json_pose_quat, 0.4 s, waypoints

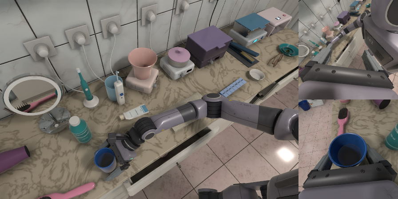R 643 -231 42, 70 43 -58, 52 -85 0, 94. L 294 58 446, -15 -84 -52, -80 41 -44, 94. Camera 507 -63 701, -3 -57 -82, -100 0 4
{"right": {"position": [0.643, -0.231, 0.042], "rotation": [0.126, -0.854, -0.241, -0.443], "gripper": 0.094}, "left": {"position": [0.294, 0.058, 0.446], "rotation": [0.280, 0.363, -0.792, 0.403], "gripper": 0.094}}

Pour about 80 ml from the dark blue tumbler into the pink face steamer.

{"right": {"position": [0.644, -0.230, 0.042], "rotation": [0.126, -0.854, -0.240, -0.443], "gripper": 0.089}}
